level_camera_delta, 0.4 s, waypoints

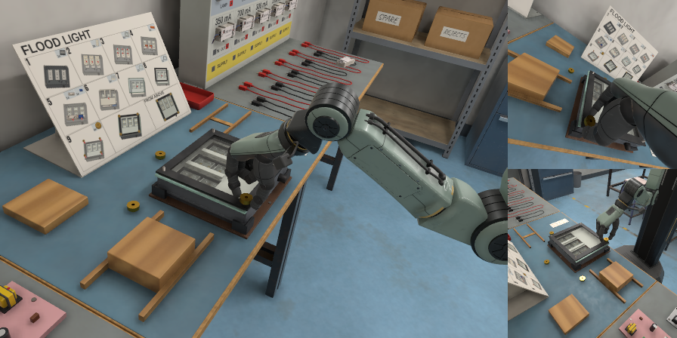R 49 492 622, 0 100 0, -76 0 65, 14, tips 19 32 149, 20 79 150, 8 52 90, -14 48 79. Base. Camera 576, 7 57 82, 99 -13 0

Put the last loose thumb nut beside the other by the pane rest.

R500500500500500500486t500506500i501493500m500500500r500500499 B500500500
